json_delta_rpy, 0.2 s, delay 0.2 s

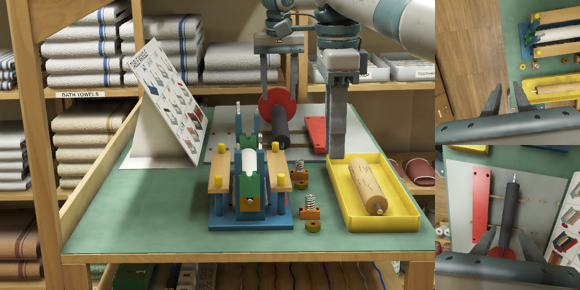R 647 -398 130, 0 -9 -100, 100 5 0, 62. L 553 233 190, 0 0 -100, 7 -100 0, 32. Base. Camera 639 1187 504, 11 -95 -31, -99 -10 -4

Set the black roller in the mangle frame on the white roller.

{"right": {"position": {"x": -0.4, "y": -2.2, "z": -24.4}, "rotation": {"roll": -0.1, "pitch": -0.2, "yaw": -0.2}}}
